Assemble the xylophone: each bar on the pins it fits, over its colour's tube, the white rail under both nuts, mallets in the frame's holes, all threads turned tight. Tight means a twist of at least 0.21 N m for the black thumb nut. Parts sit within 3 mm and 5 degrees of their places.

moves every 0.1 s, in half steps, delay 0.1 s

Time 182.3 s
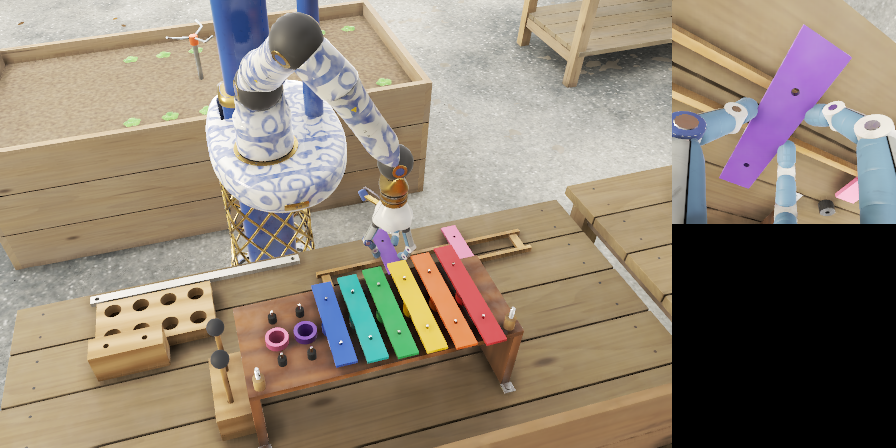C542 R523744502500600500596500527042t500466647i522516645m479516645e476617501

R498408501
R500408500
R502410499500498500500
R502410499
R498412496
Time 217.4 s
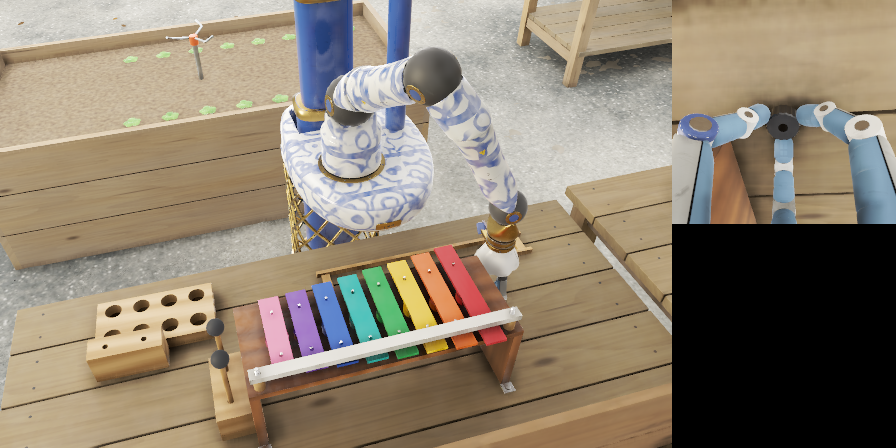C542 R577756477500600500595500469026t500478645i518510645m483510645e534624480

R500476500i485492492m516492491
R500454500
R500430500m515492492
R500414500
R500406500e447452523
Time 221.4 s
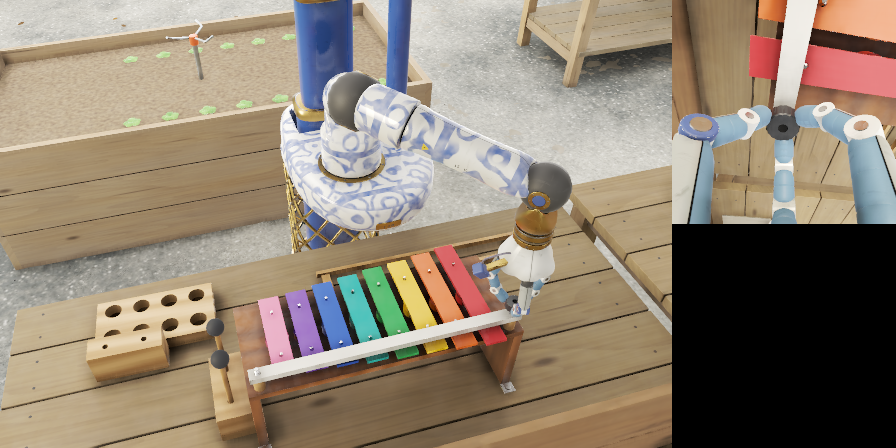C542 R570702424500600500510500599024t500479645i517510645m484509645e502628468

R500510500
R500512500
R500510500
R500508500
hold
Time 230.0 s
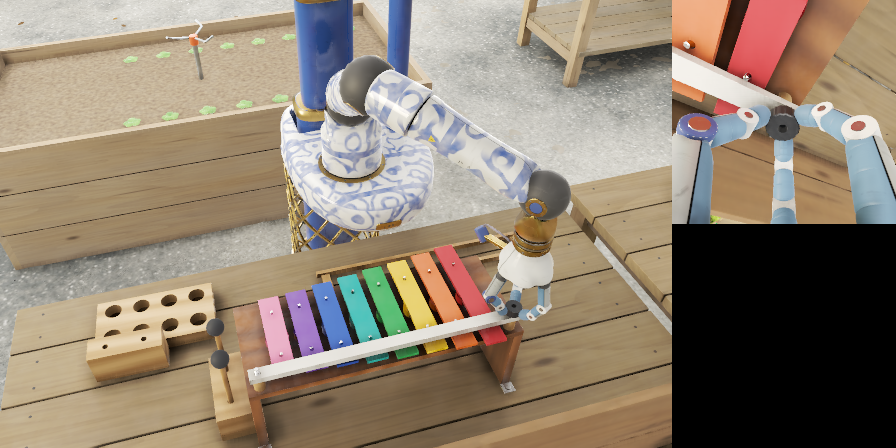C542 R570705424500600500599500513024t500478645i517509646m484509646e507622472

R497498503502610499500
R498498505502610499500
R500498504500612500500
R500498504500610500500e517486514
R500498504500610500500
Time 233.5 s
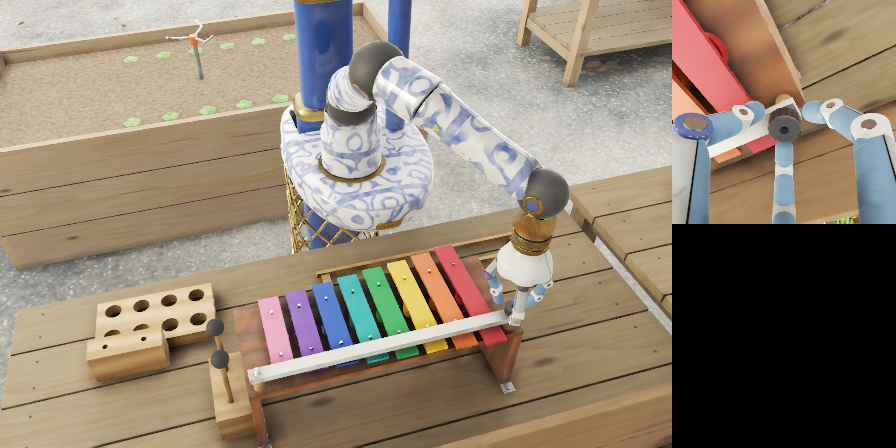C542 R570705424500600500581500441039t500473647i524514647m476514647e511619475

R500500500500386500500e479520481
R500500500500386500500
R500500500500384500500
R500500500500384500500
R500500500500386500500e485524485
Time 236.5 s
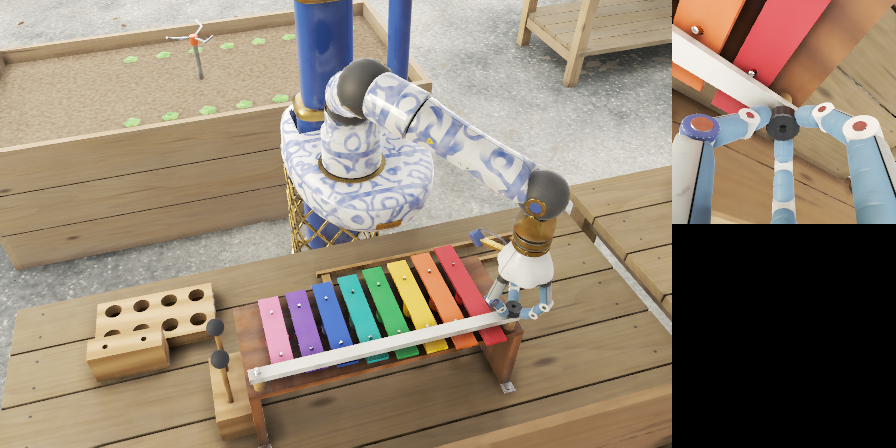C542 R570706424500600499596500528024t500479646i517510645m483509645e506623472

R499498503502610499500
R499498503502610499500
R499498503500610500500i485491492m516490491
R500498504500610500500e517484514
R500498504500610500500
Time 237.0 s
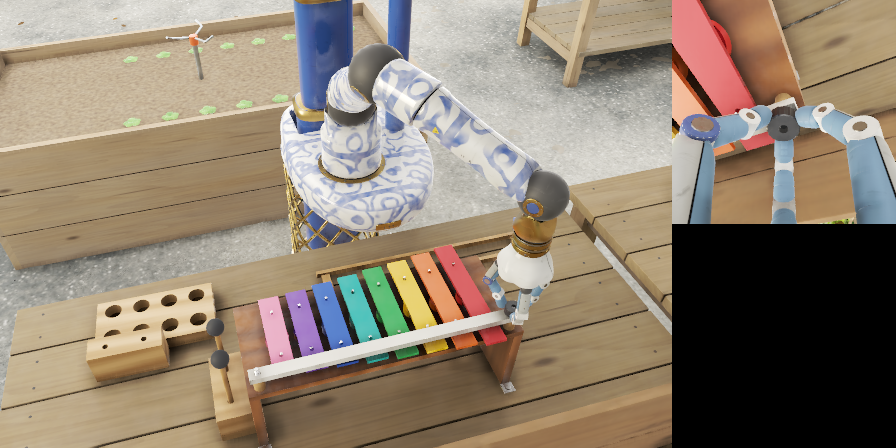C542 R570706423500600500575500434024t500479645i517510645m483510645e511619476

R500498504502610499500
R500498504500612500500
R502498504500612500500
R502498504500610500500e516490512
R501498502500610500500
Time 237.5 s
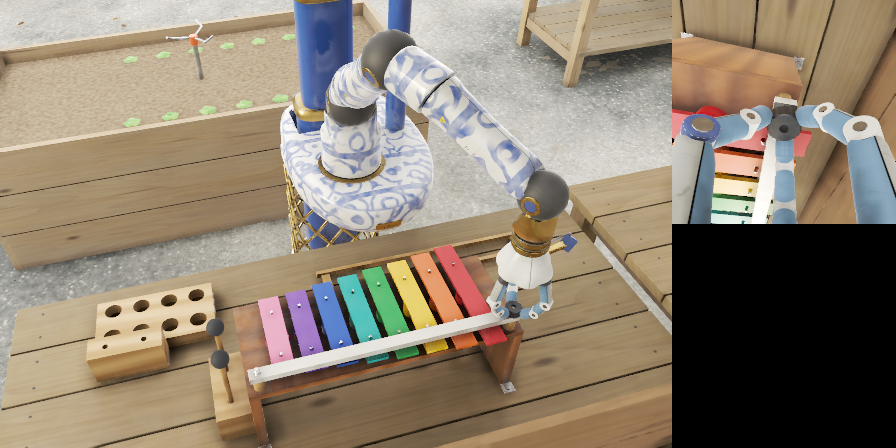C542 R570706424500600500485500401024t500480645i517510646m484510645e517615480

R501498502500610500500
R501498502500610500500
R501498502499610498500
R501498502499610498500
R501498502500610500500e518496512
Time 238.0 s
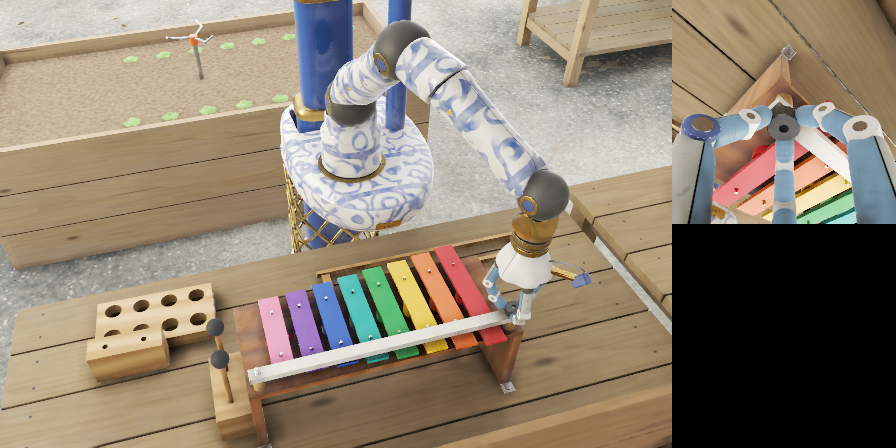C542 R570706424500600500409500459024t500480645i517510646m484510645e522613483

R501498502500604500500t500509496i488493493m512492493
R500498500500574500500t500503499i496497498m504497498
R500498500500534500500t500499500i500501500m499500500
R500498500500472500500t500499500i500501500m499501500
R500498500500418500500t500498500i501501500m498501500
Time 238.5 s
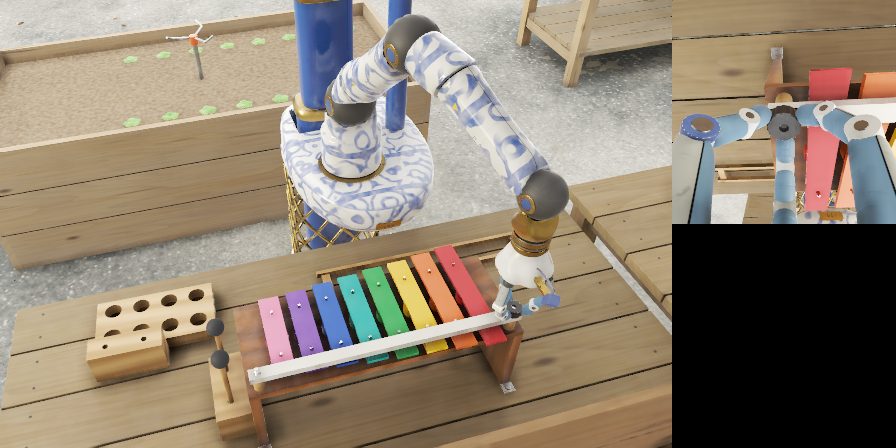C542 R570706424500600500405500531026t500478646i519510646m484511645e526612486

R500500500500392500500t500498500i502501500m498501500
R500500500500388500500t500497500i503500500m498501500
R500500500500388500500t500499500e475508483
R500498500500388500500t500499500i502501500m497501500
R500500500500388500500t500499500i502501500
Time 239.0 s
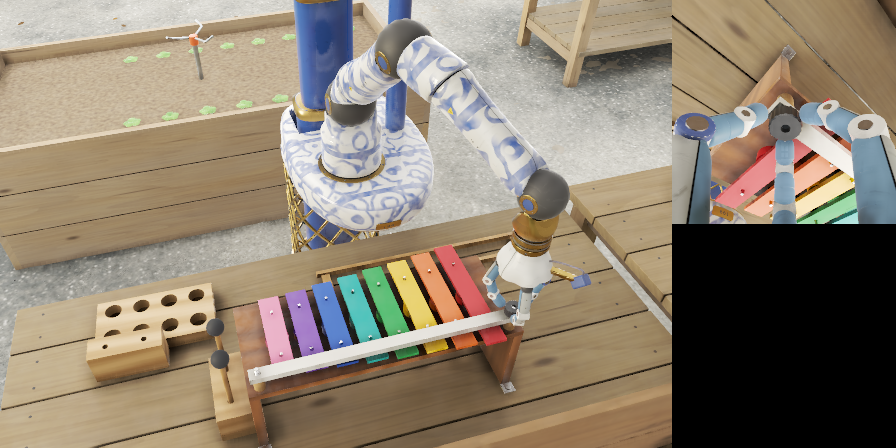C542 R570705424500600500416500446033t500475646i521512646m481512646e521613483

R501500502500388500500t500498500m497501501
R500500500500388500500e477512482
R498500501500390500500m498501501
R498500501500390500500
R500498500500388500500
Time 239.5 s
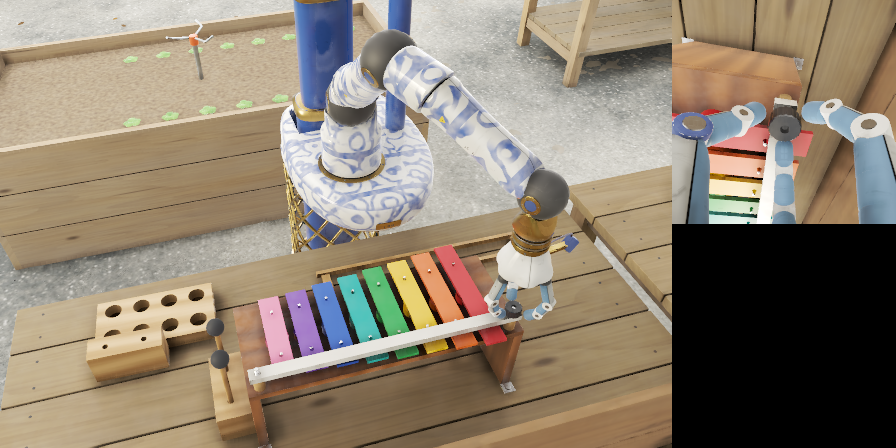C542 R570705424500600500501500400038t500473646i523513646m477513646e515616479

R500500500501388502500e479518481
R500500500501388502500
R500500500500388500500
R500500500500388500500t500499501
R500500500500388500500
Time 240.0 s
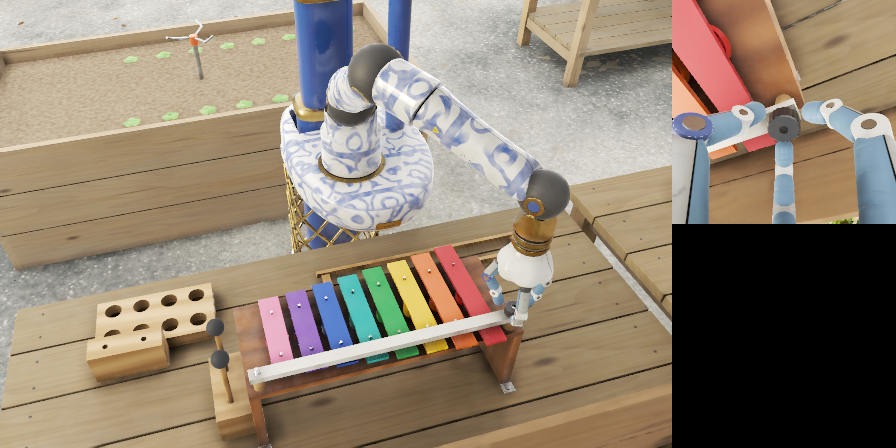C542 R570705424500600500585500448038t500473646i523513646m477514647e510619475

R500500500500388500500e479522483
R500498500500388500500
R500500500500390500500
R501500502500390500500
R500500500500388500500e485522485
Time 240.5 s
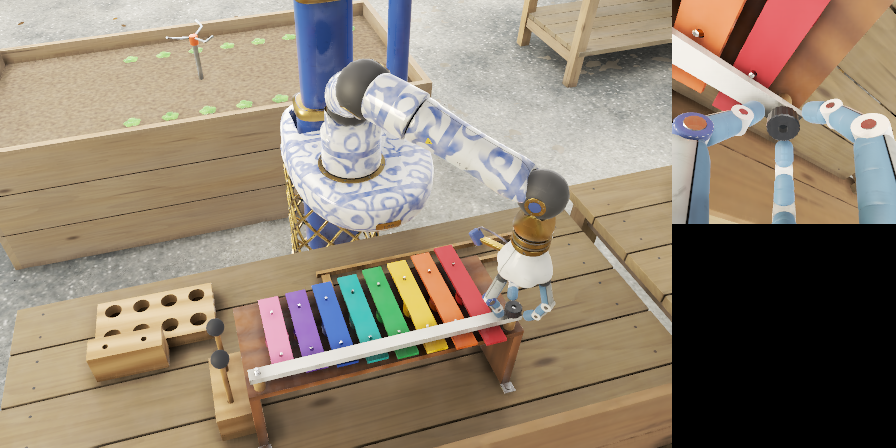C542 R570705424500600500589500545039t500472647i523513646m477514647e505624471

R500500500500388500500
R500500500500388500500
R501500502498388501500e487524486
R500498500498388501500
R500500500500388500500
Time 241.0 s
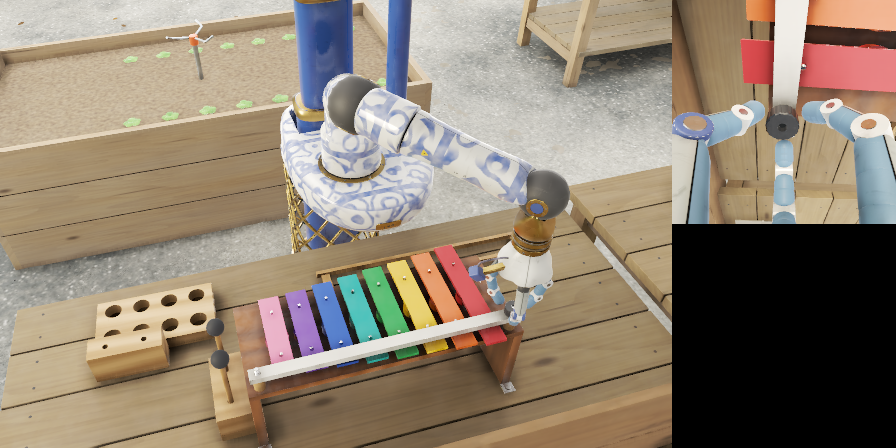C542 R570705424500600500509500600039t500472647i523513646m477514647e502630467

R500500500500396500500t500504500i498499500m502498500
R500500500500432500500t500509500i493496500m507496500
R500500500500472500500t500506500i492495500m504497500
Rt500506500i496498500m505497500
R501500502t500502499i499500500
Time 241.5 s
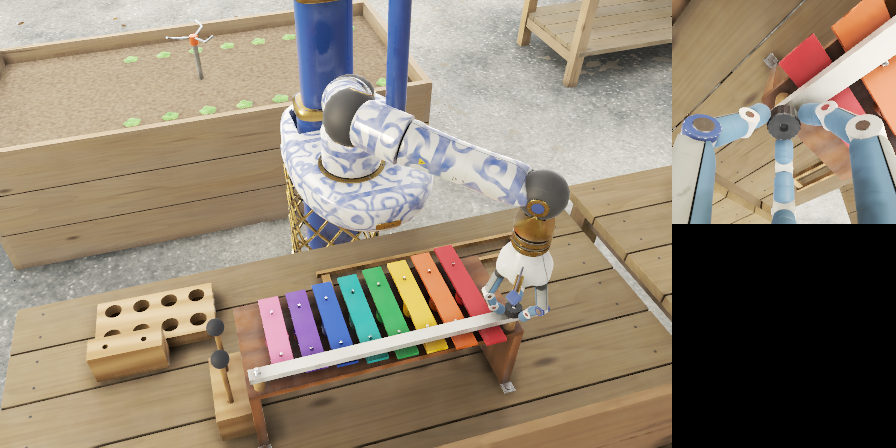C542 R570705424500600500442500581028t500478647i519511647m481511647e500634465

Rt500507497i493496496m507496497
Rt500513494i485492492m513493493
R501500502500508500500t500514494i484491491m514492492
R501500502500544500500t500514494i483490491m515492492e503496501
R501498502500584500500t500516492i481489489m516490490
R498498501500606500500t500518491i478488488m518489489
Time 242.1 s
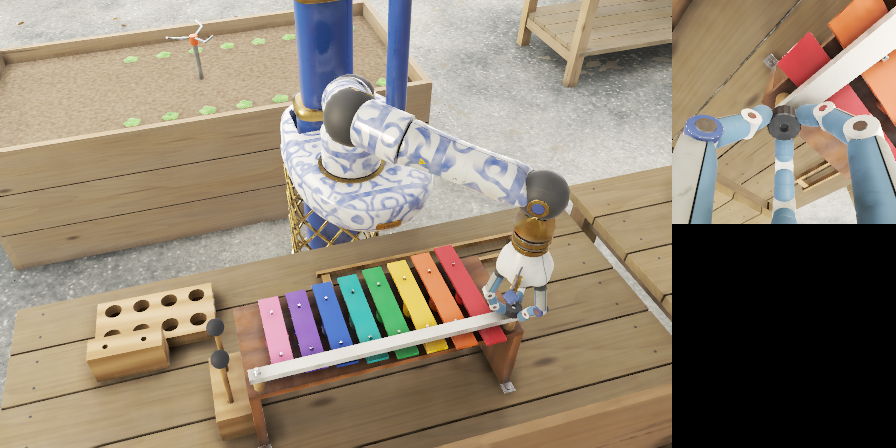C542 R570706424500600500452500588024t500480647i518510646m484510646e500633466

R499498503500612500500t500520490i476487486m520487487e509480511
R499498503500612500500
R499498503500612500500m521488487
R499498503500612500500i478487486
R499498503502612499500e512482512
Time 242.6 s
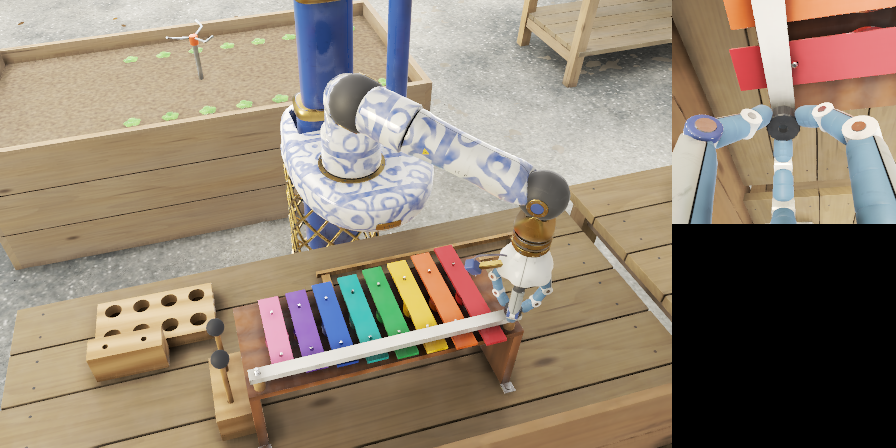C542 R570706424500600499546501589023t500480647i517510646m483509646e503628469

R499498503502612499500
R499498503500610500500
R499498503500610500500
R499498503500612500500e515482513
R499498503500612500500
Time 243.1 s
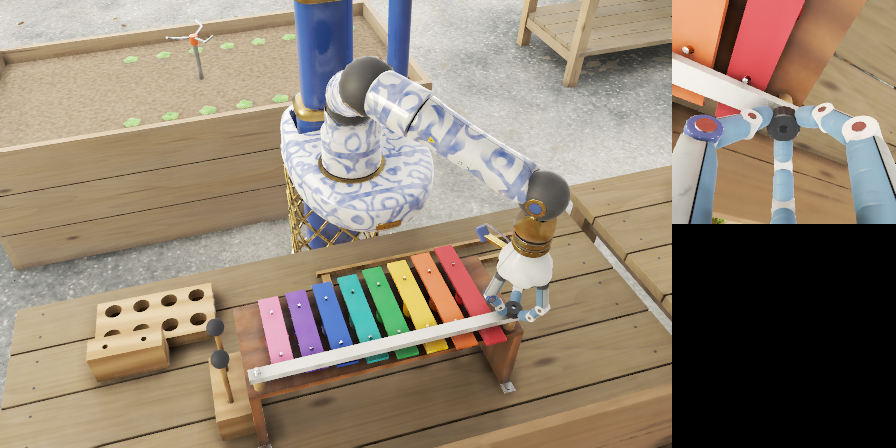C542 R570706424500600500600500509023t500480646i516510646m483509646e507623472

R500498504500612500500
R500498504500612500500i479485486
R500498504499612498500
R501498502499610498500e515486513
R501498502500610500500
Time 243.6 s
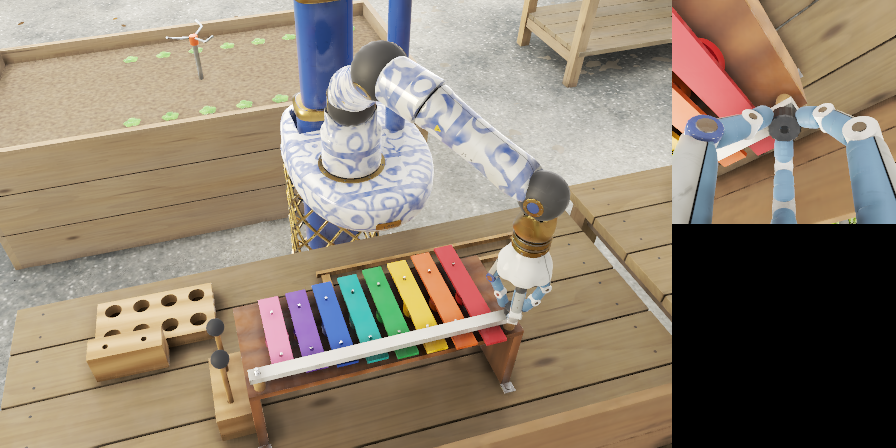C542 R570706424500600500561500421023t500481646i516511646m483510646e512618476

R501498502502612499500
R501498502500612500500
R501498502500610500500
R501498502500610500500e515490515
R501498502499610498500
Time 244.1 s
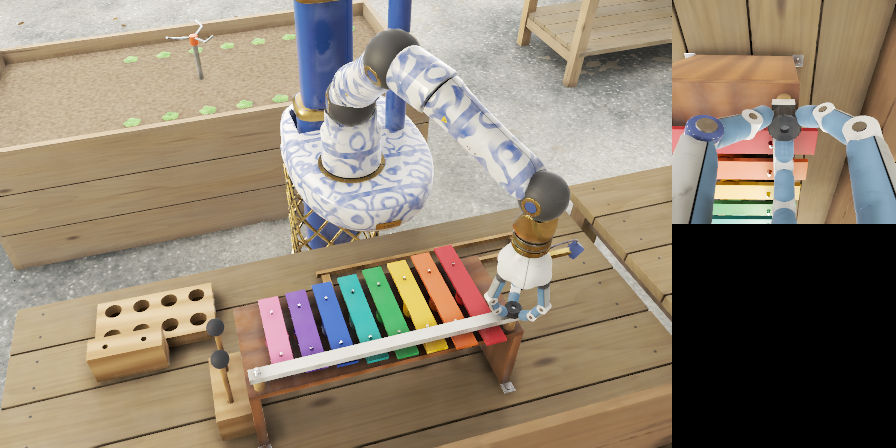C542 R570706424500600500467500406023t500481646i517510646m483510646e518615480

R501496502500612500500
R501496502500612500500
R501498502500610500500
R501496502498610501500
R500496500500604500500t500514493i483489490m516490491e516496512
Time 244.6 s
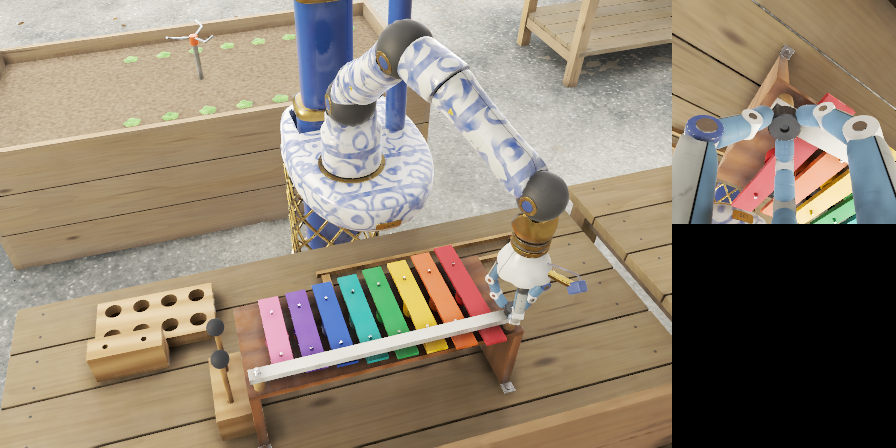C542 R570706424500600500403500477023t500481646i518510646m484510646e523613484

R500496500500574500500t500505498i494496497m506496497
R498496501500534500500t500499500i500501500m499500500
R500498500498472501500t500499500i501501500m499501500
R500498500500420500500t500499500m498501500
R500498500500394500500t500498500i501500500m498501500
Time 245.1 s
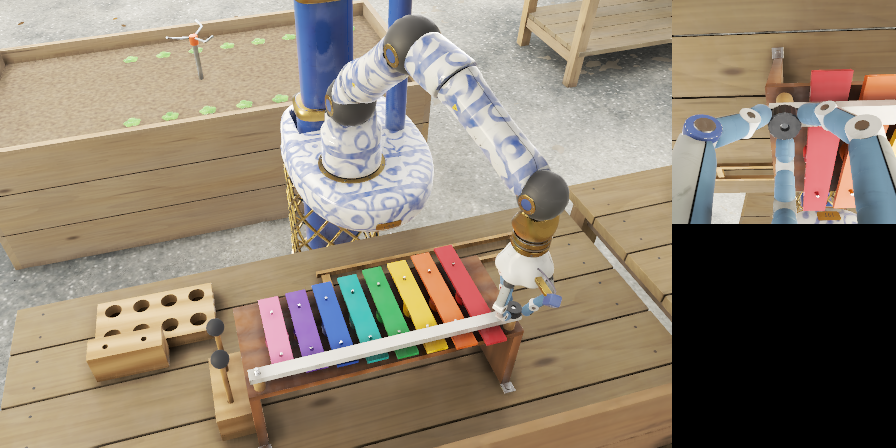C542 R570706424500600500402500522027t500479647i520511646m483511646e525612485

R498500501500388500500t500495500i504502500m495503500e473506483
R499500503500388500500t500495500i505502500m495503500
R500500500500388500500i504502500m496502500
R500500500500388500500t500498500i501501500
R500500500500388500500
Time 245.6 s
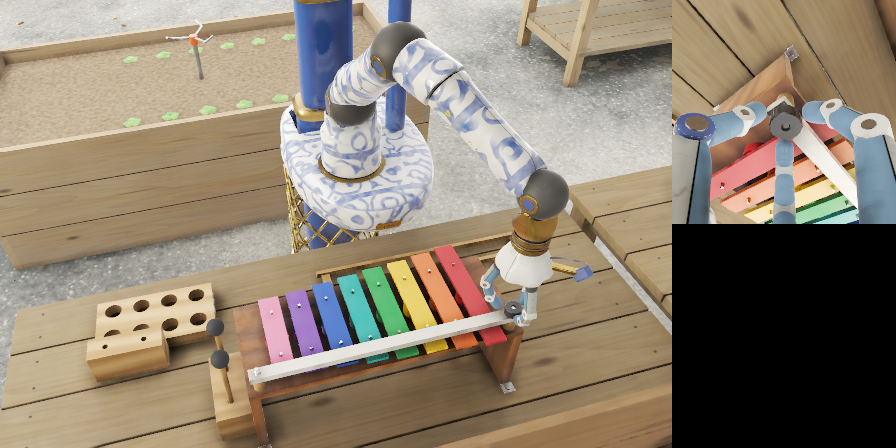C542 R570705424500600500428500430038t500473647i524514646m477514646e520614482

R500500500500388500500e477512482
R500500500500388500500
R499500498500390500500
R500498500500390500500
R500500500500388500500
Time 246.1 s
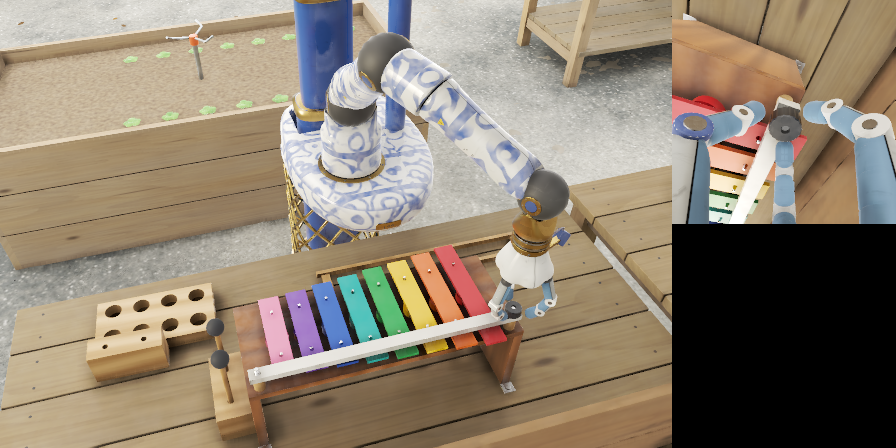C542 R570706424500600500521500402039t500473647i524514646m477514646e514616478

R498500501500388500500e477516482
R500500500500388500500
R500500500500390500500
R501500502501390502500
R500500500501388502500e481522482
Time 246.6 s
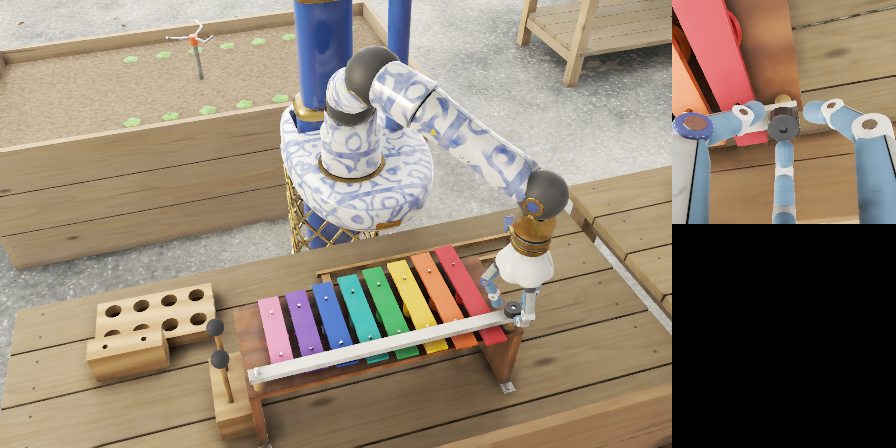C542 R570706424500600500594500466039t500473647i524514646m477514646e509620474

R500498500500388500500
R500500500500388500500
R501500502500388500500
R500500500500390500500e483524486
R500500500500390500500
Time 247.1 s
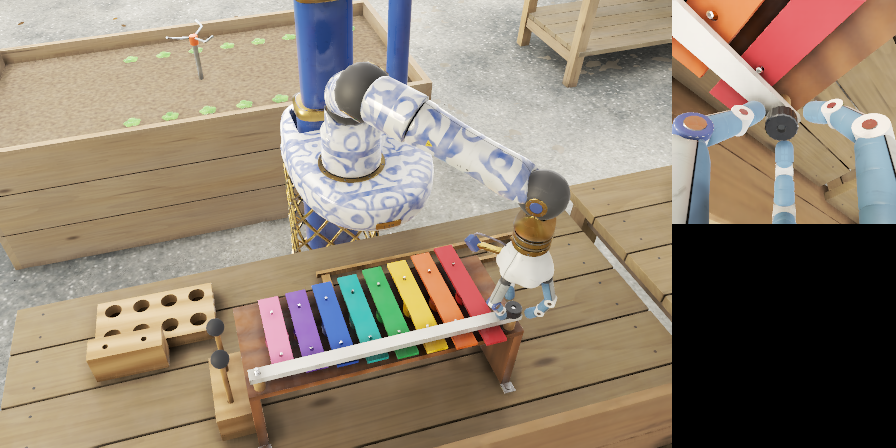C542 R570705424500600500578500562039t500473647i524514646m477514646e505625470

R500500500500388500500
R500500500500388500500
R500498500500388500500e485524487
R500500500500388500500
R500500500500396500500t500503500i498498500m501499500
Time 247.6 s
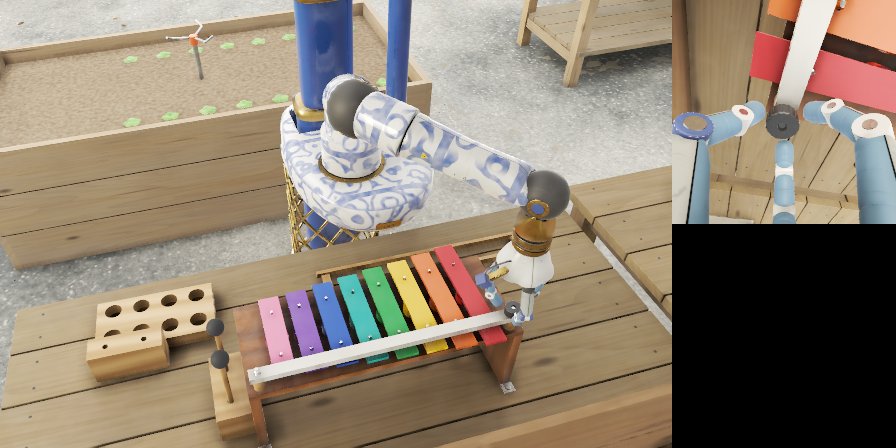C542 R570705424500600500489500599039t500473647i524514646m477514646e501631466

R501500502500432500500t500505500i493496500m506496500
Rt500505500i491495500m509495500
R500500500500496500500t500505500i496498500m504498500
Ri501500500m504498500
Rt500505498i494496497m504497498
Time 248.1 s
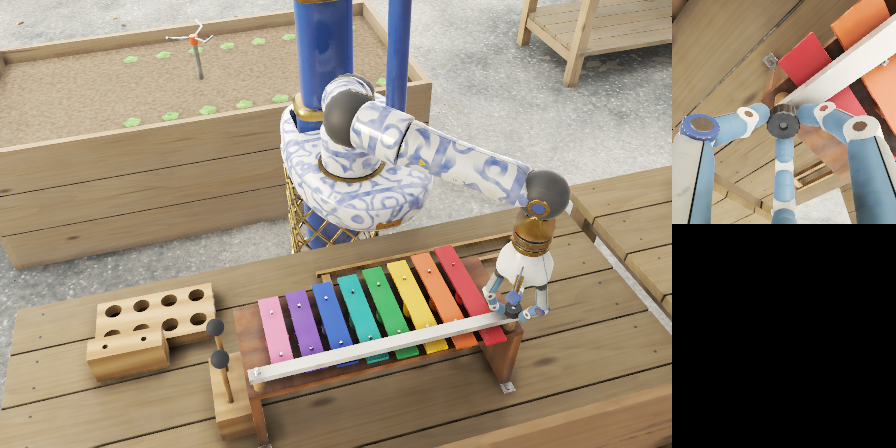C542 R570706424500600500442500582028t500477647i519511647m483510647e500634465

Rt500511495i484490492m513492493
R500500500500506500500t500514493i480488489m516490490
R500498500500542500500i482489490m515491491
R500498500499582498500e503486507
R500498500499604498500t500514494i482488490m516490492
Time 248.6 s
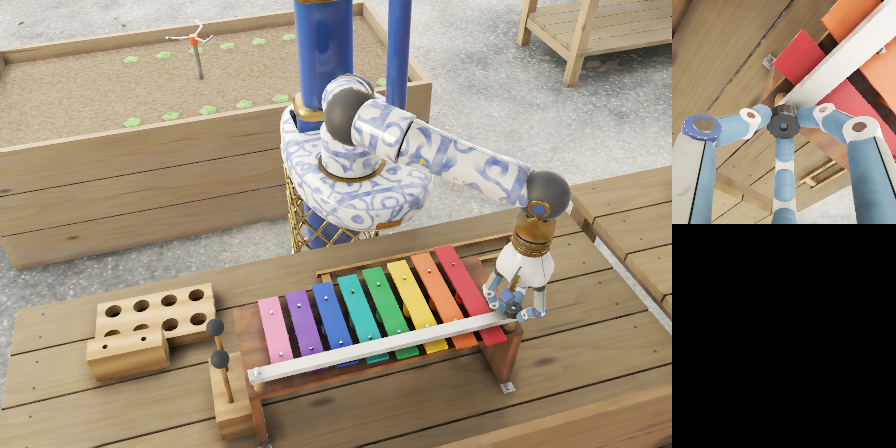C542 R570706424500600500460500592024t500479646i517511646m484510645e501633466

R498498501500608500500t500516493i480486488m518489490
R498498501500608500500t500518491i478485486m520488487e511480510
R498498501500608500500t500519491i477485486m521488487
R498498501500608500500
R499498503500608500500i478485486
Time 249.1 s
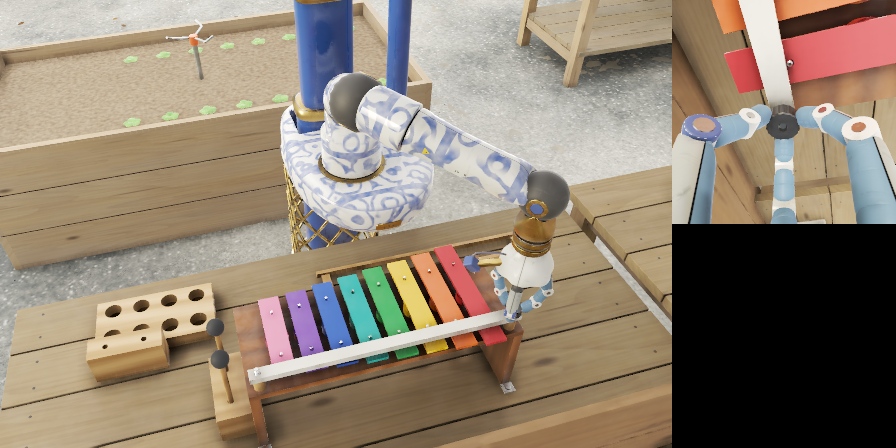C542 R570706424500600500553500585024t500479646i516511646m484509646e503628468

R499498503500608500500e511482510
R497498503502608499500
R497498503502608499500
R497498503500608500500
R497498503500606500500i480483486m522488486
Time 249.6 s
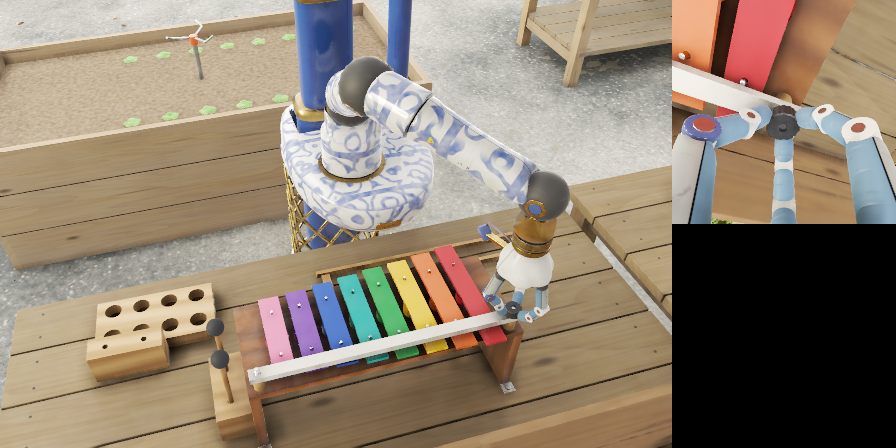C542 R570706424500600500600500503024t500479646i516511646m484509646e507623472

R498498505500606500500e515486513
R500498504502608499500
R500498504502608499500
R500498504500608500500
R500498504500608500500
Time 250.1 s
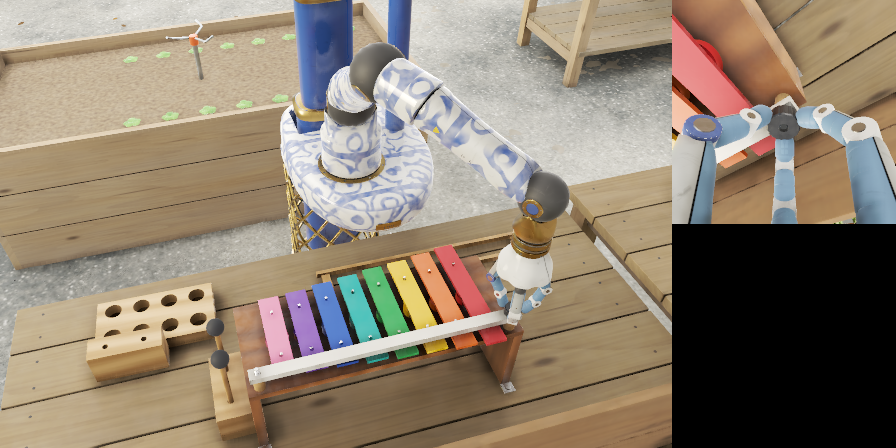C542 R570706423500600500559500419024t500479646i516511646m484510646e511619475

R501498506500608500500
R501498506500606500500e516488512
R502498505500606500500
R502498504502604499500
R502496504500582500500
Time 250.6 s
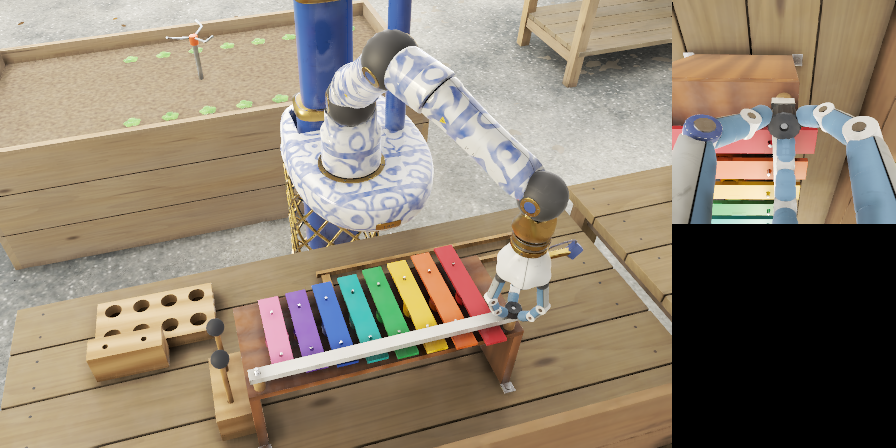C542 R570706424500600500467500406024t500480646i517511646m485511645e516615479

R503496503500556500500m519485487
R503498503500544500500i476487486m518483487
R503498503499542498500i474489485m517482487
R503496501499540498500
R503496501500540500500t500518491i473491485m516481487
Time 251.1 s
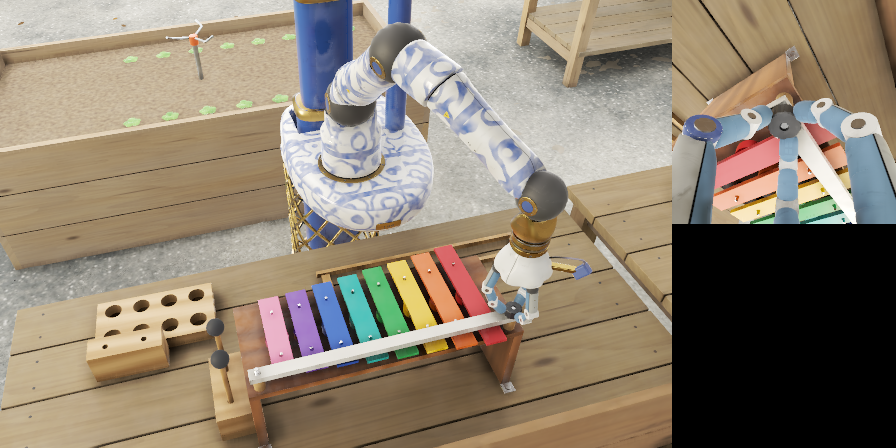C542 R570706424500600500426500433024t500480646i520507646m487513645e520614482

R504498500500540500500
R504498500500540500500i472492485m515480487
R503496501500530500500
R503496501500520500500i471494485m514478487
R503496501500516500500e497500499
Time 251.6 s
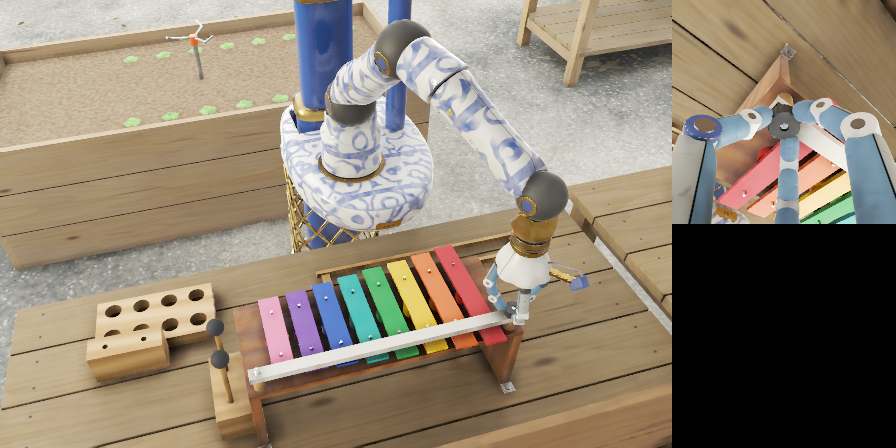C542 R570706424500600500409500459024t500480646i520506646m488513645e522613483

R503496501500514500500i471496485m513476487
R500500500500494500500
Rt501518491i470497485m513475487
hold
hold
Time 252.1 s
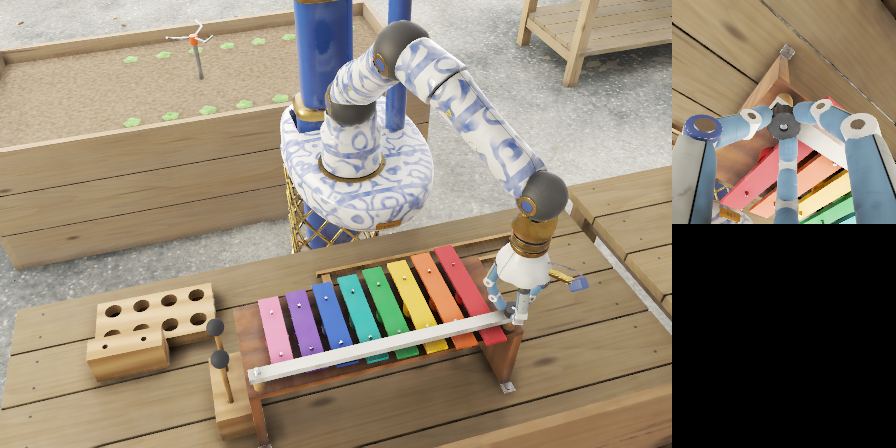C542 R570706424500600500408500460023t500480646i519507646m487513645e521613483

hold
Rt500509496i486496494m509488494
Rt500499500i499500500m501500500
Ri501501500m499500500
Rt500499500m498500500
Rt500498500i501502500m497500500
Rt500497500m497500500
Rt500493500i505506500m491502500
Rt500495500i504506500m492501500
hold
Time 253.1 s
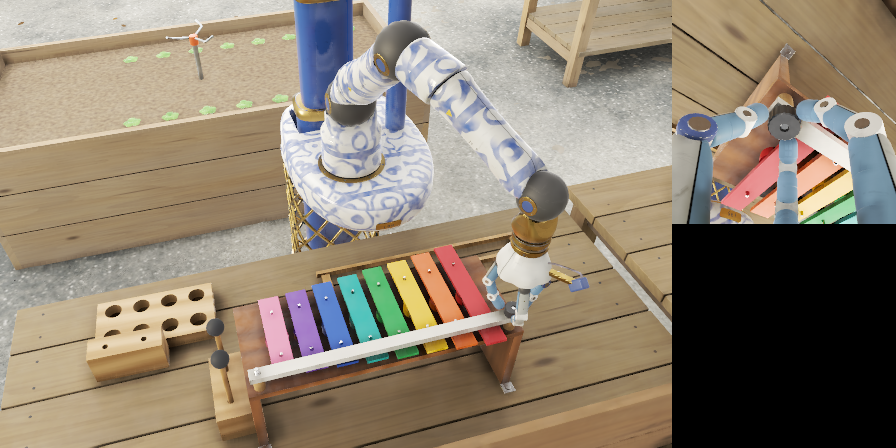C542 R570706424500600500408500460033t500475646i522509647m482515646e521613483

Rt500499500i501502500m497499500
R498486501i500501500
R498466501
R491446504500496500500t500499500i501501500m498500500
R474436511500490500500
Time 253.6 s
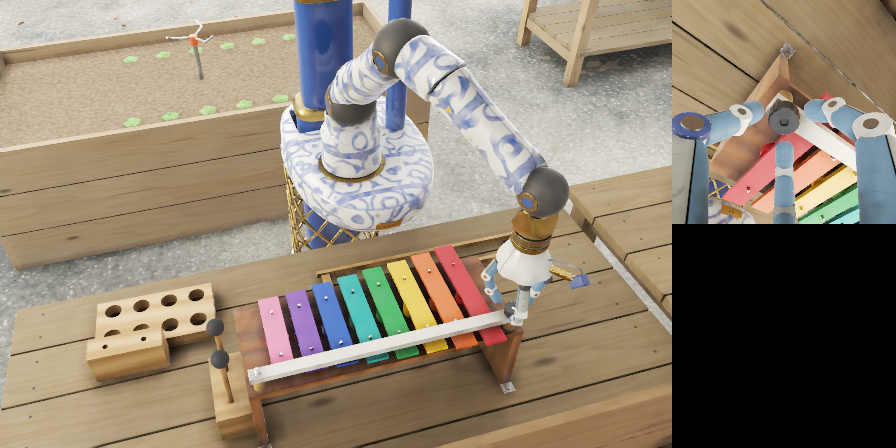C542 R570703424500600500408500460042t500471646i525514647m476515646e521612484

R445448524500480500500t500499500
R414476538500468500500
R394500547500460500500
R385510551501458502500
R385512551501456502500
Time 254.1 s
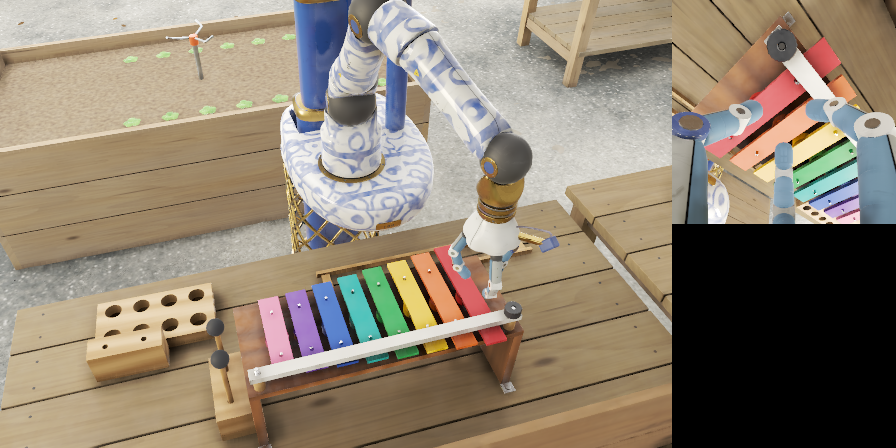C542 R553694431501600499419500441044t500470646i526515647m474515646e510601494

R385514551503456501500
R382514550503456501500
R382514550501456502500
R385514551501456502500
R385514551503456501500
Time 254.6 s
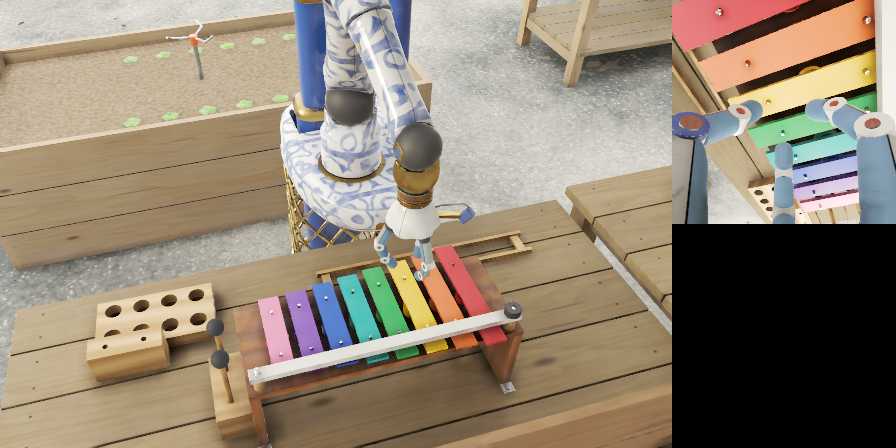C542 R523697444501600499448500414044t500470646i526515647m474515646e498592510

R384512549503456501500
R384512549501456502500
R385518551501456502500
R388526549501458502500
R402542541501464502500
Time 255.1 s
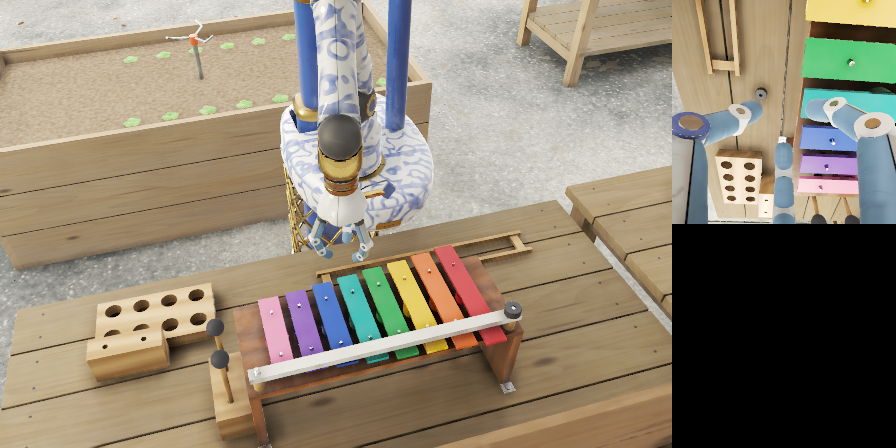C542 R493701458501600500486500401044t500470646i526515647m474515646e494588523

R428560530501472502500
R457578517501482502500
R480588509501492502500
R495590502
R500592500
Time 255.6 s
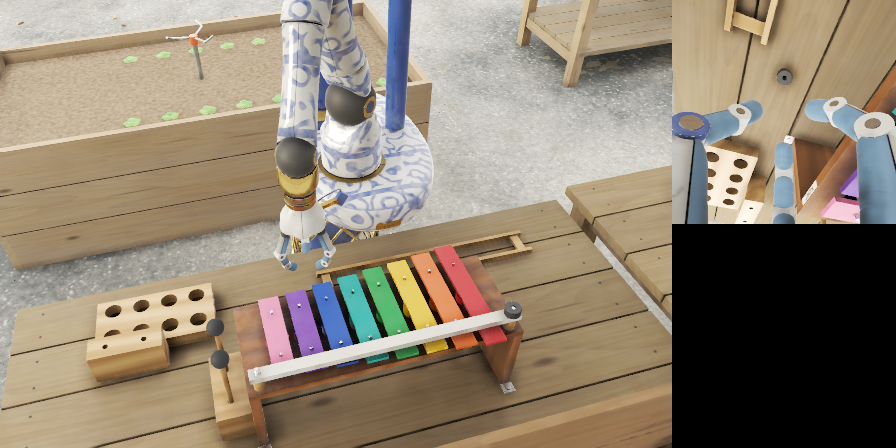C542 R476718465501600500508500400044t500470646i526515647m474515646e485591515

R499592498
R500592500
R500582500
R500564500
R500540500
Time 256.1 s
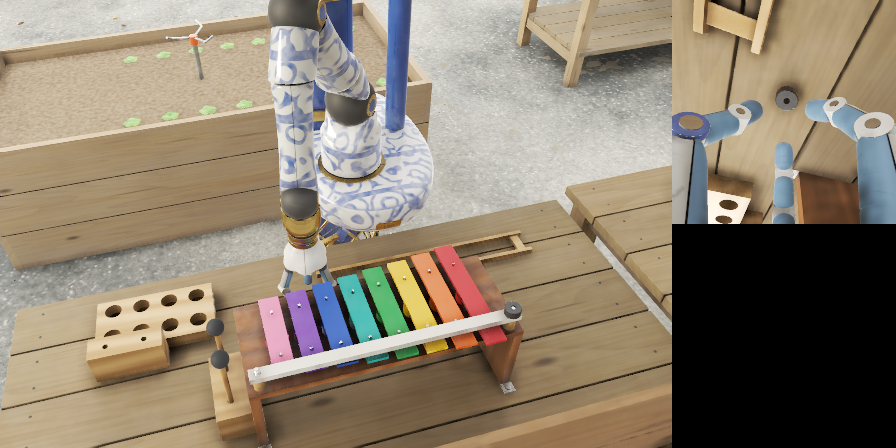C542 R476742465500600501508500400044t500470646i526515647m474515646e478603495

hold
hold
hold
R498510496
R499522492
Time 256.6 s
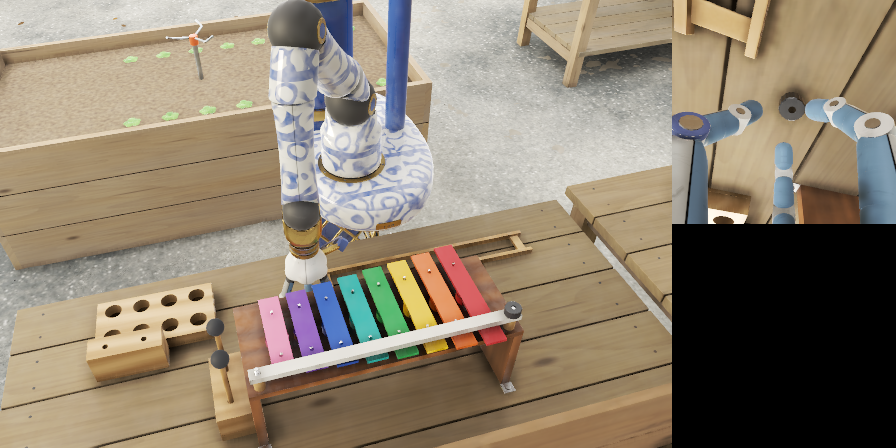C542 R476747465500600500507500400044t500470646i526515647m474515646e478607491

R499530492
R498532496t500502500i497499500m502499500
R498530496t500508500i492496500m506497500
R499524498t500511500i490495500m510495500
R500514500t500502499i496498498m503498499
